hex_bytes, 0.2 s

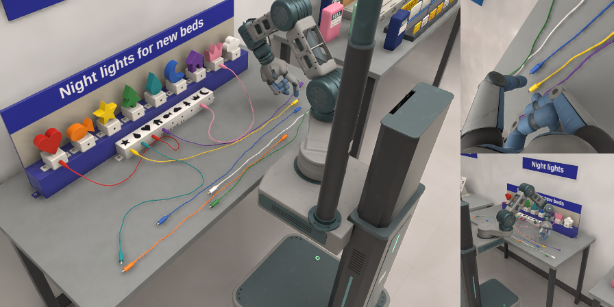R 217 1006 1450, 51 85 -11, -66 47 59, 18, tips 0 -39 157, -16 0 127, 0 -2 144, 22 0 96. Base. Camera 1056, 0 67 74, 100 0 0

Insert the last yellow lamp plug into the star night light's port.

7EC82686B800800800F9C800800800800800800800800800800800800800800800
